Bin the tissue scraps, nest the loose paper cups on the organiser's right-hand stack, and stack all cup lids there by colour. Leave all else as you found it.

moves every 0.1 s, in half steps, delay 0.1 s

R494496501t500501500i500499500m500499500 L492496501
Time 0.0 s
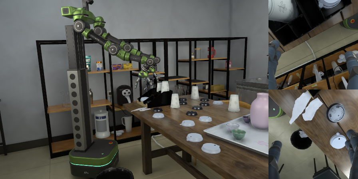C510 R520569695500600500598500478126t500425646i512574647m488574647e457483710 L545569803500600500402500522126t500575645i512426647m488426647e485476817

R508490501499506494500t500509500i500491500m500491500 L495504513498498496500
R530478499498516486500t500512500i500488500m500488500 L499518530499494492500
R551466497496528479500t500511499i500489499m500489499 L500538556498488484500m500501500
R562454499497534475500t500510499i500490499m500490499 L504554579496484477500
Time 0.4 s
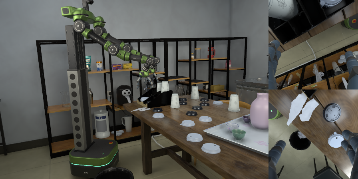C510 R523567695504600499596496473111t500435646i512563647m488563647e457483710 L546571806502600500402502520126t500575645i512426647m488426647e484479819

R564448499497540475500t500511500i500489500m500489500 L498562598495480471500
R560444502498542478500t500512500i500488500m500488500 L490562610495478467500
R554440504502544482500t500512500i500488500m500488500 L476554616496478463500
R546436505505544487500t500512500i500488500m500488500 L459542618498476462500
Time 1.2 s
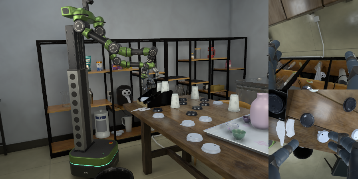C510 R543548696521598493569480430056t500463645i512536647m488536647e459480709 L538586842539592502408539494126t500575645i512426647m488427647e450512837

R525426513512546499500t500504500i500496500m500496500 L445486559502486478500
R522424516514546501500t500504500i500495500m500495500 L468490533
R520420516514544503500t500507499i500494499m500494499
R516420518513544505500t500519495i500486497m500486497
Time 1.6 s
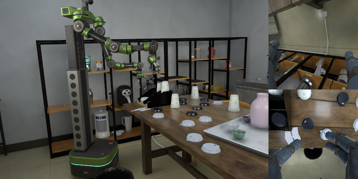C510 R548534699519598495544486411044t500469645i512531646m488531646e461477708 L530584852550587506414550488126t500575645i512426647m488427647e432518839

R514416518513544507500t500505500i500496500m500496500
R508412519513544509500t500493502i500504501m500504501
R504408519513544511500i500507502m500507502 L496498500
R502404518511544511500
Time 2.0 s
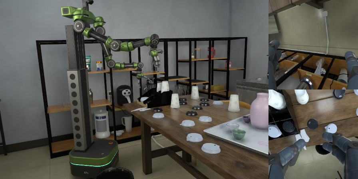C510 R550520702513599498520495402041t500471645i512529646m488529646e463473707 L530585852549587506414550488126t500575645i512426647m488427647e432518839

R500402518509544513500
R498402516506544517500
R500404514504544517500
R507408513503544512500
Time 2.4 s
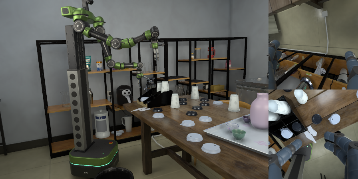C510 R550505704505600499498499400044t500468645i512530647m488530647e465470707 L530585852550587506414550488126t500575645i512426647m488427647e432518839

R507428511501536508500
R503458506502522504500
R498482502
hold
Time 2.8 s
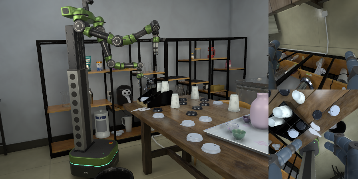C510 R552494706500600500479500402044t500468645i512530647m488530647e467465708 L530585852549587506414550488126t500575645i512426647m488427647e432518839

hold
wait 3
R494498499 L496498500
hold
R494498499
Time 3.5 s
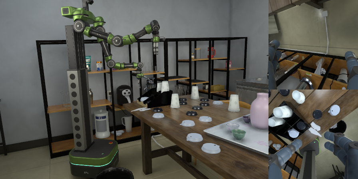C510 R552494706500600500478500402044t500468645i512530647m488530647e467465708 L530585852549587506414550488126t500575645i512426647m488427647e432518839

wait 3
L498500500
R496504500e502502500 L498504500e504506500
R496512500e502510500 L498512500e504514500
R496524500e502520500 L498522500e504524500
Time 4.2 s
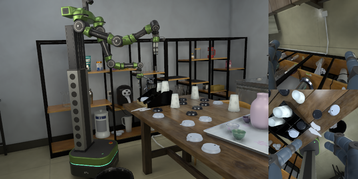C510 R551494706500600500478500402044t500468645i512530647m488530647e467465708 L530585852550587506414550488126t500575645i512426647m488427647e431519839

R496532500e502528500 L498532500e504532500
R496540500e502536500 L498540500e504542500
R496548500e502544500 L498548500e504548500
R496554500e502550500 L498556500e504552500
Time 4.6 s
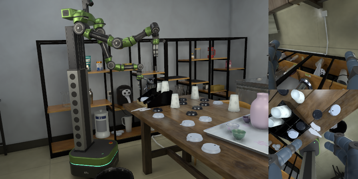C510 R551500706500600500478500402044t500468645i512530647m488530647e467471708 L530590852550587506414550488126t500575645i512426647m488427647e431524839

R496562502e500554500 L498562500e504554500
R496564502e500554500 L498564500e504554500
R498558500e502552500 L498558500e504554500
R498556500e502550500 L498556500e504554500
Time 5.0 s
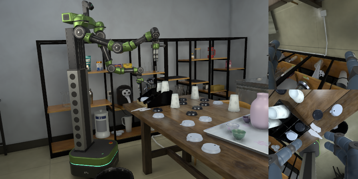C510 R551510706500600500478500402044t500468645i512530647m488530647e467480708 L530600852550587506414550488126t500575645i512426647m488427647e432533839

R498552500e502550500 L498554500e504554500
R496554500e502550500 L498554500e504554500
R496552500e502550500 L498552500e504554500
R496554500e502550500 L498554500e504554500
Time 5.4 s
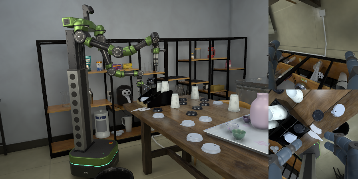C510 R551521706500600500478500402044t500468645i512530647m488530647e467492708 L530611852550587506414550488126t500575645i512426647m488427647e432545839

R496554500e502550500 L498554500e504554500
R496554500e502550500 L498554500e504554500
R498554500e502550500 L498554500e504554500
R498552500e502550500 L498552500e502554500
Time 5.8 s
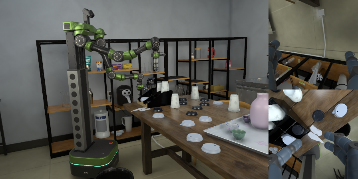C510 R551529706500600500478500402044t500468645i512530647m488530647e467499708 L530620852549587506414550488126t500575645i512426647m488427647e432552839

R498554500e502550500 L498554500e504554500
R496552500e502550500 L498552500e504554500
R496554500e502550500 L498554500e504554500
R496552500e502550500 L498552500e504554500
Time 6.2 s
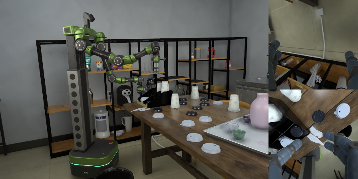C510 R551539706500600500478500402044t500468645i512530647m488530647e467509708 L530629852549587506414550488126t500575645i512426647m488427647e432561839

R496554500e502550500 L498554500e504554500
R498552502e502550500 L498552500e504554500
R498552502e502550500 L498552500e504554500
R498554502e502550500 L498554500e504554500
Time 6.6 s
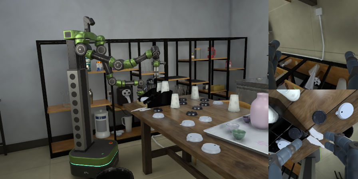C510 R551548706500600500478500402044t500468645i512530647m488530647e467518708 L530639852550587506414550488126t500575645i512426647m488427647e432571839

R496554500e502550500 L498554500e504554500
R496554500e502550500 L498554500e504554500
R496552500e502550500 L498552500e504554500
R498552500e502550500 L498552500e504554500
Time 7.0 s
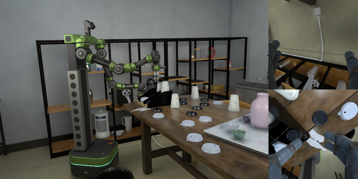C510 R551558706500600500478500402044t500468645i512530647m488530647e467527708 L529648852549587506414550488126t500575645i512426647m488427647e432580839

R498552500e502550500 L498552500e504554500
R498552500e502550500 L498552500e504554500
R496552500e502550500 L500552500e504554500
R496554500e502552500 L500554500e504554500
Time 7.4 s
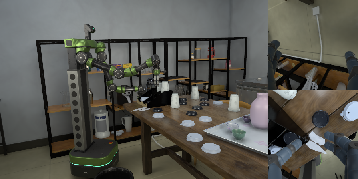C510 R551567706500600500478500402044t500468645i512530647m488530647e467537708 L529657852549587506414550488126t500575645i512426647m488427647e432590839

R496556500e502552500 L498556500e504554500
R498554500e502550500 L498554500e502554500
R498550500e502548500 L498550500e502554500
R498542500e504546498 L498542500e502554500
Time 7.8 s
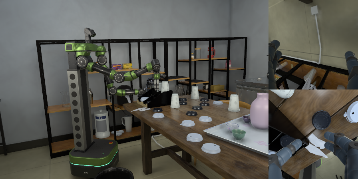C510 R551576706500600500478500402044t500468645i512530647m488530647e467546708 L529667852549587506414550488126t500575645i512426647m488427647e432599839

R496536500e504540498 L498536500e502550500
R496528500e502530500 L498528500e502538500
R496518500e502518500 L500518500e502522500
R498510500 L500510500
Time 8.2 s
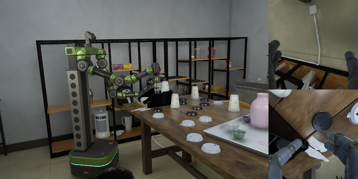C510 R551583706500600500478500402044t500468645i512530647m488530647e467554708 L529673852549587506414550488126t500575645i512426647m488427647e431608839

hold
hold
hold
R488504501500508500500
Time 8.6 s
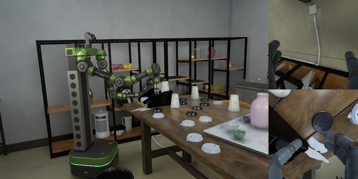C510 R551584706500600500478500402044t500468645i512530647m488530647e467555708 L530675852549587506414550488126t500575645i512426647m488427647e432609839

R477510504500516500500
R470514503500522500500
R465514504500524500500 L498498500
R455518505500530500500
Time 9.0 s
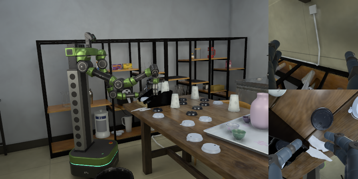C510 R547586706500600500468500405045t500468645i512530647m488530647e464563708 L530675852549587506414550488126t500575645i512426647m488427647e432609839

R447524506500538500500
R439530506500544500500
R437530507500548500500
R437530507500548500500
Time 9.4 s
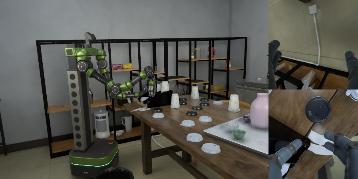C510 R539590707500600500449500414045t500468645i512530647m488530647e457573710 L530675852549587506414550488126t500575645i512426647m488427647e432609839

R437532509500548500500
R437538507500548500500
R437544507500546500500
R445550506500540500500
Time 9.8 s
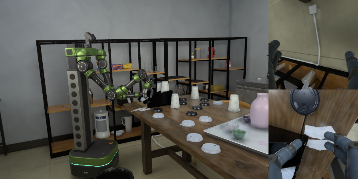C510 R529596708500600500427500432045t500468645i512530647m488530647e447586713 L530675852549587506414550488126t500575645i512426647m488427647e432609839

R455550505500532500500
R472536503500520502500
hold
R494506501500504500500
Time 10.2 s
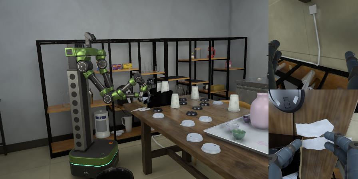C510 R522604709500600500416500445045t500468645i512530647m488530647e437594716 L529675852550587506414550488126t500575645i512426647m488427647e432609839

hold
hold
R498498500
hold
hold
R500498500
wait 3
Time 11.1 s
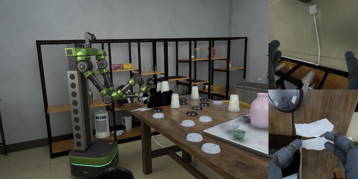C510 R522604709500600500416500446045t500468645i512530647m488530647e436595716 L530675852549587506414550488126t500575645i512426647m488427647e432609839

R498518498
R498538498
R496556498
R496564500
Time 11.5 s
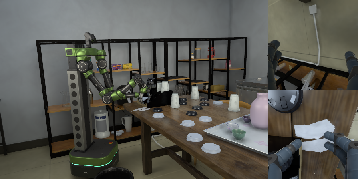C510 R522608709500600500416500446045t500468645i512530647m488530647e435595716 L530675852549587506414550488126t500575645i512426647m488427647e432609839

R496562500
R498556500500500500500
R498546500
R498536500
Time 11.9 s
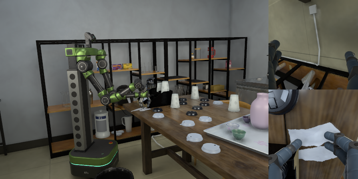C510 R522618709500600500416500446045t500468645i512530647m488530647e431598717 L530675852549587506414550488126t500575645i512426647m488427647e432609839

R498522500
hold
hold
hold
Rt500505500i500495500m500495500
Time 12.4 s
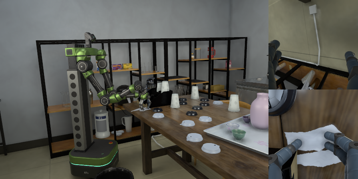C510 R522622709500600500416500446045t500468645i512530647m488530647e429599717 L529675852550587506414550488126t500575645i512426647m488427647e432609839

hold
Rt500505500i500495500m500495500
Rt500505500i500495500m500495500
Rt500505500i500495500m500495500
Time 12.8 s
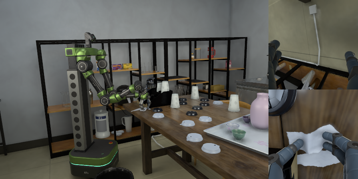C510 R522622709500600500416500446037t500472645i512526647m488526646e430599717 L530675852550587506414550488126t500575645i512426647m488427647e432609839

Rt500505500i500495500m500495500
Rt500505500i500495500m500495500
Rt500505500i500495500m500495500
Rt500505500i500495500m500495500
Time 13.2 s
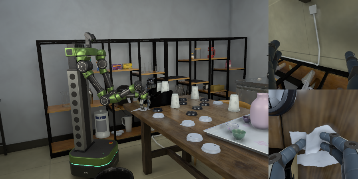C510 R522622709500600500416500446026t500478645i512520646m488521646e429599717 L530675852550587506414550488126t500575645i512426647m488427647e432609839

Rt500505500i500495500m500495500
Rt500504500i500495500m500495500
Rt500504500i500495500m500495500
Rt500504500i500495500m500495500
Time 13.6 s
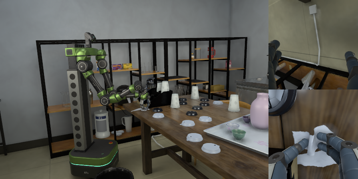C510 R522622709500600500416500446014t500483645i512515646m488515646e429599717 L530675852550587506414550488126t500575645i512426647m488427647e432609839

Rt500504500i500495500m500495500
Rt500504500i500495500m500495500
Rt500504500i500495500m500495500
Rt500504500i500495500m500495500
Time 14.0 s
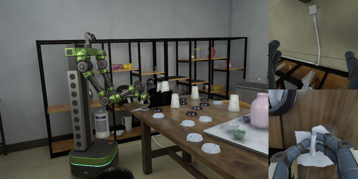C510 R522622709500600500416500446004t500488645i512509646m488509646e429599717 L530675852550587506414550488126t500575645i512426647m488427647e432609839

Rt500504500i500495500m500495500
Rt500504500i500495500m500495500
Rt500504500i500495500m500495500
Rt500501500i500499500m500499500
